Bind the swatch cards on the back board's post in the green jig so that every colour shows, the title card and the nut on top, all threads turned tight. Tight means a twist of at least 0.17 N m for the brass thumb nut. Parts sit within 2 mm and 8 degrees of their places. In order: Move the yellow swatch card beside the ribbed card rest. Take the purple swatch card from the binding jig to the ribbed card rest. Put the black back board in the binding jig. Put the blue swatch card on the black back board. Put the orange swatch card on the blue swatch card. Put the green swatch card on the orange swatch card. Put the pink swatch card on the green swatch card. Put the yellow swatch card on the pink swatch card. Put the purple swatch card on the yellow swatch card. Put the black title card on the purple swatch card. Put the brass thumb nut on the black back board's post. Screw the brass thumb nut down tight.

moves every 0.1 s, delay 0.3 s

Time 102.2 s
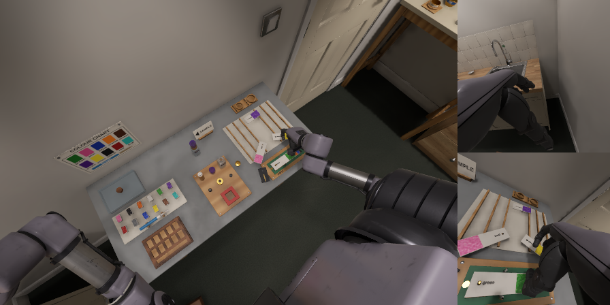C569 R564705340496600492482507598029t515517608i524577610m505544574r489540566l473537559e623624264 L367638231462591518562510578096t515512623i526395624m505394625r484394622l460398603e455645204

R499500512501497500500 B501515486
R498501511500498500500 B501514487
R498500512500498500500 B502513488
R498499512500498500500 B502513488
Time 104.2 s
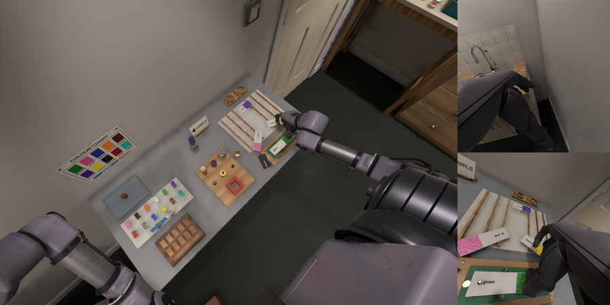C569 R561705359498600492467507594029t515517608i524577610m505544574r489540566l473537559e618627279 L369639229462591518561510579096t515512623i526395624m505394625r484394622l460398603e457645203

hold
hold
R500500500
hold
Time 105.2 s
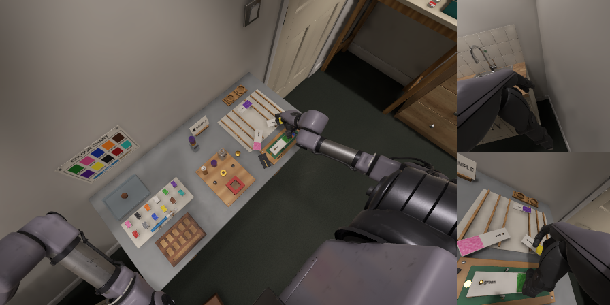C569 R559701360498600492467507594029t515517608i524577610m505544574r489540566l473537559e617622281 L367635230462591518561510579096t515512623i526395624m505394625r484394622l460398603e456641204

R487502494501530503500
R485505493501533503500
R485506493501535502500
R486506493502535502500
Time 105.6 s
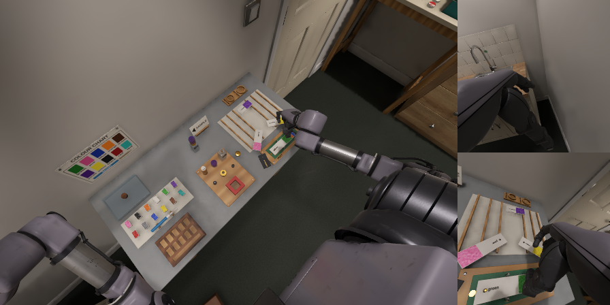C569 R558697359495600493485507599029t515517608i524577610m505544574r489540566l473537559e616624279 L368635230462591518561510579096t515512623i526395624m505394625r484394622l460398603e456641204

R485506492502535502500
R486506492502535501500
R485506493502535501500
R484506493503535501500
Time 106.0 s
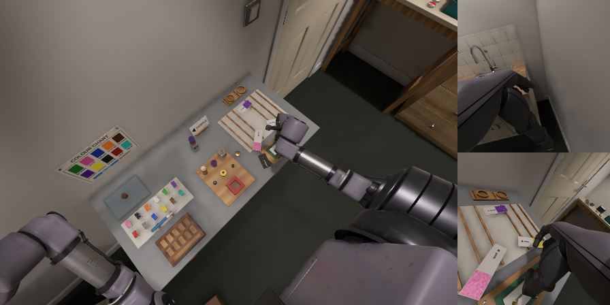C569 R551699357489599499532505594029t515517608i524577610m505544574r489540566l473537559e600638270 L367635230462591518561510579096t515512623i526395624m505394625r484394622l460398603e456641204

R485506493503534500500
R485505493502534500500
R484506493502535500500
R484506494503535500500
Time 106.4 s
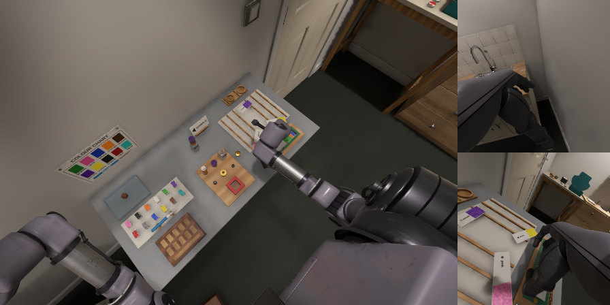C569 R546701354488599507569504572029t515517608i524577610m505544574r489540566l473537559e580646266 L368635230462591518561510579096t515512623i526395624m505394625r484394622l460398603e456641204

R484506494503535499500
R485505494502535499500
R485505494502533499500
R488504495502526499500
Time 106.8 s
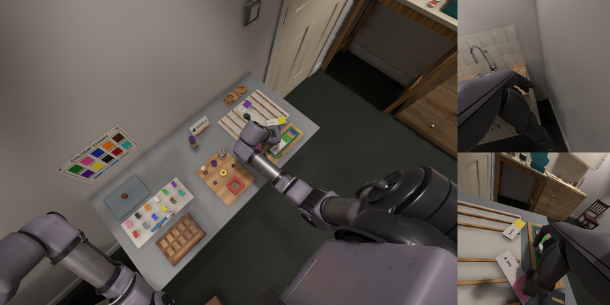C569 R539703351494598516597502525029t515517608i524577610m505544574r489540566l473537559e562648269 L367635230462591518561510579096t515512623i526395624m505394625r484394622l460398603e456641204

R492503496501519499500
R496502498500511499500
hold
R499500500500501500500
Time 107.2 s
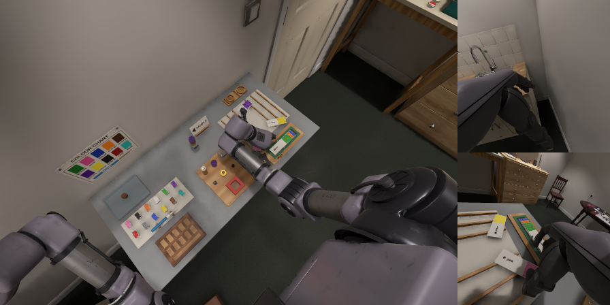C569 R534705349504598521598501480029t515517608i524577610m505544574r489540566l473537559e548646276 L367635230462591518561510579096t515512623i526395624m505394625r484394622l460398603e456641204

R500500500
hold
hold
hold
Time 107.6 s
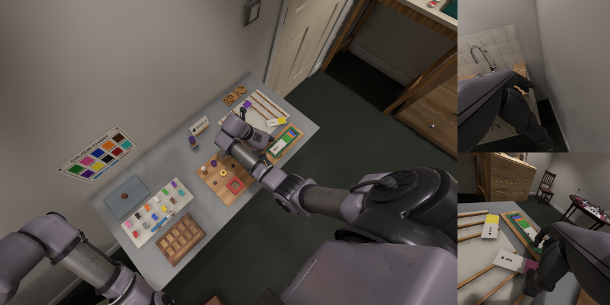C569 R533706348507598520595500470029t515517608i524577610m505544574r489540566l473537559e546645278 L368635230462591518561510579096t515512623i526395624m505394625r484394622l460398603e456641204

R500507500
R499514500500501501500
R499521499
R499522499
R500518499
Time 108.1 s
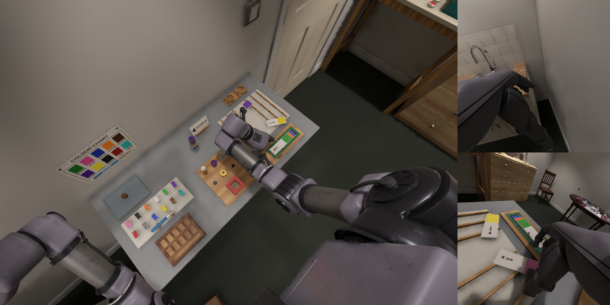C569 R533708348506598520595500470029t515517608i524577610m505544574r489540566l473537559e546645278 L368635230462591518561510579096t515512623i526395624m505394625r484394622l460398603e456641204

R500511500
hold
hold
hold
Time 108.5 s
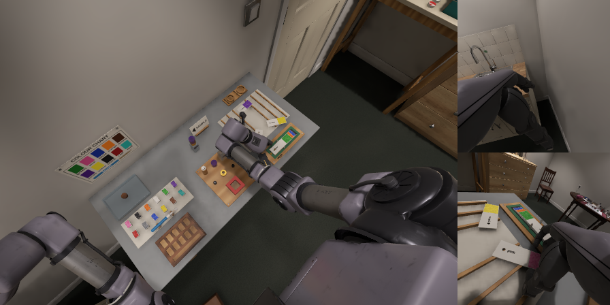C569 R532715348506598520595501469029t515517608i524577610m505544574r489540566l473537559e544645279 L367635230462591518561510579096t515512623i526395624m505394625r484394622l460398603e456641204

R500500500t501505500i500496500
Rt501507500i500495500
Ri499495500
Rt500503500i500495500
Ri500495500
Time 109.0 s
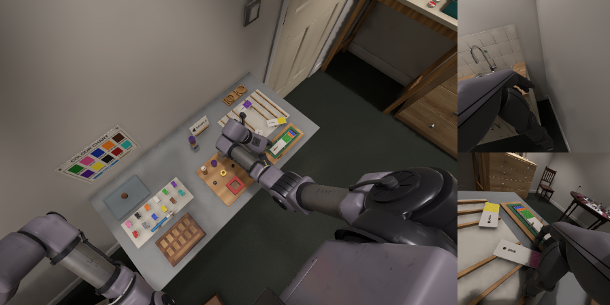C569 R532716348506598520595501469028t515517608i524577610m505544574r489540566l473537559e543645280 L368635230462591518561510579096t515512623i526395624m505394625r484394622l460398603e456641204

Rt500501500i500495500
Rt500499500i500498499
Rt500502499i500497498m500500498r500500499l500500499
Rm500500497r500500497l500500498
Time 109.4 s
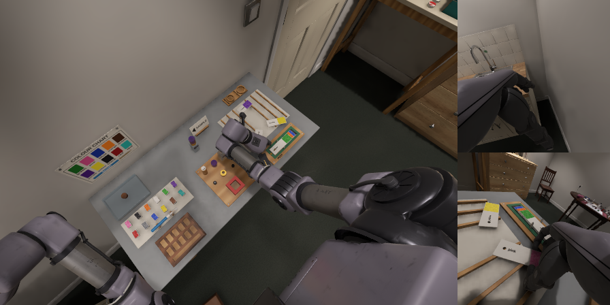C569 R532716348506598520595501469018t516523608i523569610m505544574r489540566l473537559e543645280 L368635230462591518561510579096t515512623i526395624m505394625r484394622l460398603e456641204

Rt501505499i500496499m500500497l500500497
Rt500505499i499495499m500500497r500500497
Rt500506498i499494498m500500497r500501497l500501498
Rt500507498i499493498m500500497l500501498
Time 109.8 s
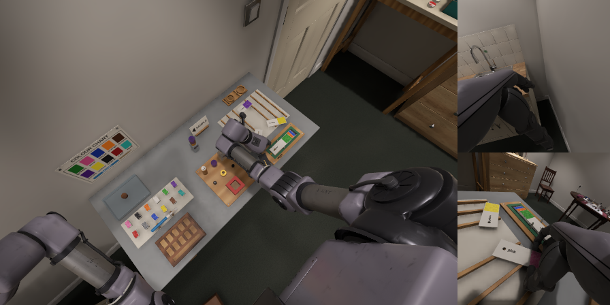C569 R532716348506598520595501469018t516523608i523568609m505544572r489540564l473537558e543645280 L368635230462591518561510579096t515512623i526395624m505394625r484394622l460398603e456641204

R500498500t501507498m500500497r500501497l500500498
R500494500t501505499i500495499m500500497l500501498
R501487500500497500500i500495498m500500497r500501497l500501498
R504480500500492500500l500501498
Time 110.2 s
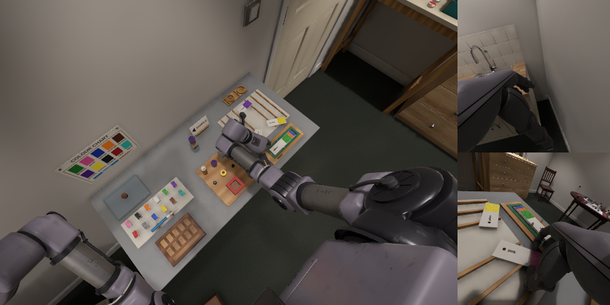C569 R532716348506598520595501469018t515523608i523568610m505544569r489541561l473538556e543645280 L368635230462591518561510579096t515512623i526395624m505394625r484394622l460398603e456641204

R508478500500484500500m500501498l500501498
R512480501500474500500t501506498i500494498
R514486501500468500500i500493497r500501499
R516493500500466499500t501508498m500500499
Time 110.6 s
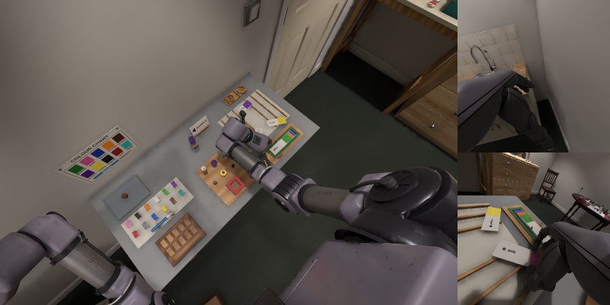C569 R533711348505598521597501474018t515523609i523568610m505544565r488542557l473539553e546646277 L367635230462591518561510579096t515512623i526395624m505394625r484394622l460398603e456641204

R516498501500466499500t501509497i500491496
R515500501500466500500t501510497
R515499501500466501500t501509497
R515500501501466501500t501510497
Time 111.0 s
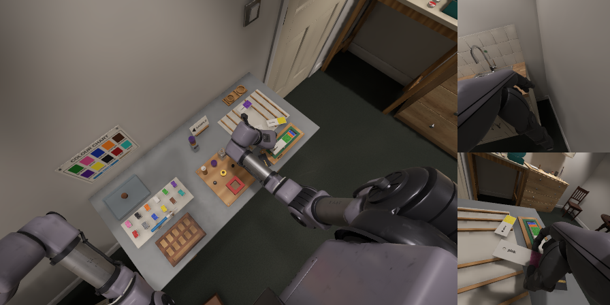C569 R538705349496598520599501514018t516523609i523568610m505545564r488543556l472540551e558649267 L368635230462591518561510579096t515512623i526395624m505394625r484394622l460398603e456641204

R515500502501465500500t501509497
R515500502500465500500t501510497
R515500502500466500500t501511496i499489495
R515500502500466501500
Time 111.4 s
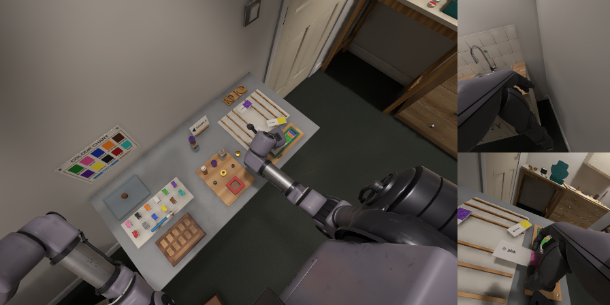C569 R543705349487598516581501558018t515523609i523568610m505545563r488543556l472540551e576648260 L367635230462591518561510579096t515512623i526395624m505394625r484394622l460398603e456641204

R515500501500466501500t501510497i499490496
R515500502500466501500t501511496
R514500502500466501500
R515500502500466500500i499489495
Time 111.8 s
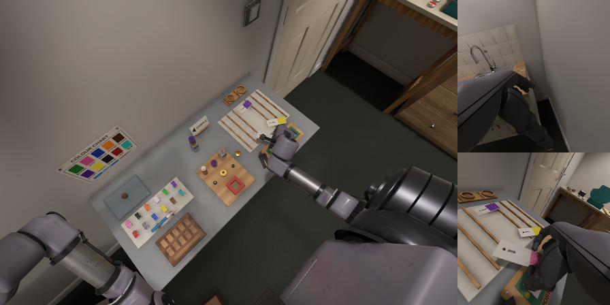C569 R549705349482598508543501590018t515523609i523568610m505545563r488543556l472540551e596641259 L367635230462591518561510579096t515512623i526395624m505394625r484394622l460398603e456641204

R515500503500466500500t502511496
R515501503500466500500
R513502503500468501500
R512505502499470500500
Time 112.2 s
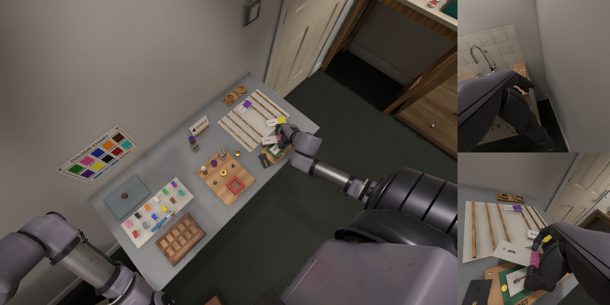C569 R554705349479598500502501600018t515523609i523568610m505545563r488543556l472540551e614629266 L368635230462591518561510579096t515512623i526395624m505394625r484394622l460398603e456641204

R510506502500477500500
R505506501500486500500
R502506499500494500500
Rt501508497i499492496
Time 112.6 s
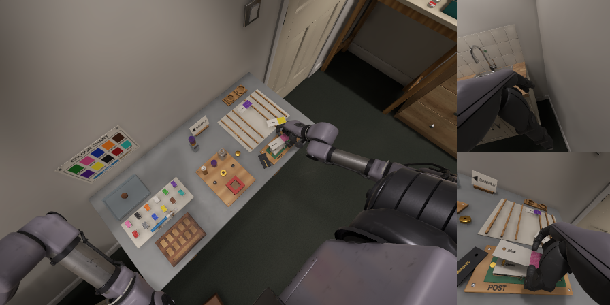C569 R560706350482598489453501588018t515523609i523568610m505545563r488543556l472540551e623618277 L368635230462591518561510579096t515512623i526395624m505394625r484394622l460398603e456641204

R500502500t501505498i500495497
Ri500495498
hold
hold
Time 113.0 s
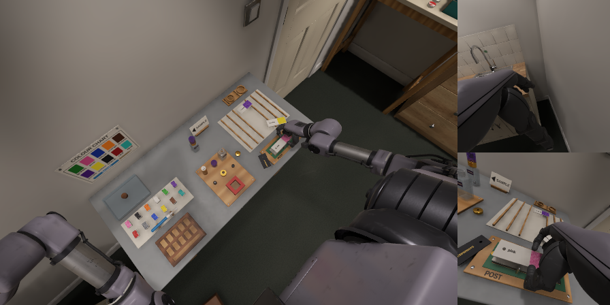C569 R562708350484598488442500581018t515523609i523568610m505545563r488543556l472540551e623616281 L367635230462591518561510579096t515512623i526395624m505394625r484394622l460398603e456641204

R500501500500501498500
R499502500501502497500
R499504500501502498500
R499505499
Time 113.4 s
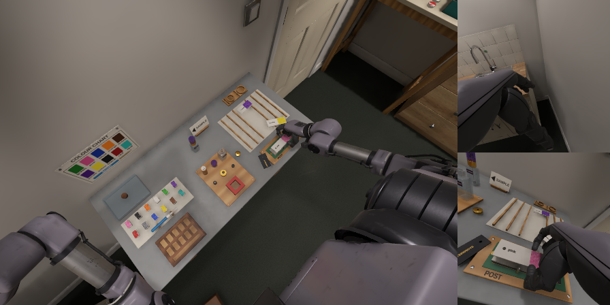C569 R562708350484598488442501581018t516523608i523568610m505545563r488543556l472540551e623616281 L368635230462591518561510579096t515512623i526395624m505394625r484394622l460398603e456641204

R501506500
R501506500
R500507500
R499507500
